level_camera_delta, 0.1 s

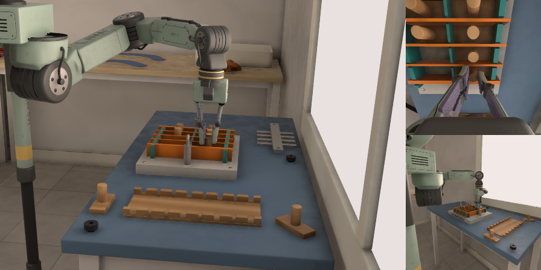R 28 386 1272, 0 100 0, 100 0 -9, 17. Base. Camera 468, 1 29 96, 100 -4 0

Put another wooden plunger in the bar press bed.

R500502500500500500491 B500500500
